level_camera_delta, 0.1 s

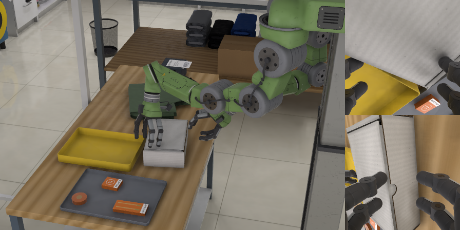R 92 1055 1693, -70 70 14, 68 72 -14, 34, tips 18 -25 147, 18 25 146, -18 25 147, -18 -35 147. L -101 1060 1640, -11 95 -29, 50 -20 -84, 89, tips 19 51 147, 18 -54 146, -18 -53 147, -18 54 147. Base. Camera 1141, 0 50 86, 100 1 0

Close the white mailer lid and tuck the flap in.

R508484504500494503501i500500500m500500500r500509499 L502505500507498500499t501498500i500500500m500500500r500500500 B500500500
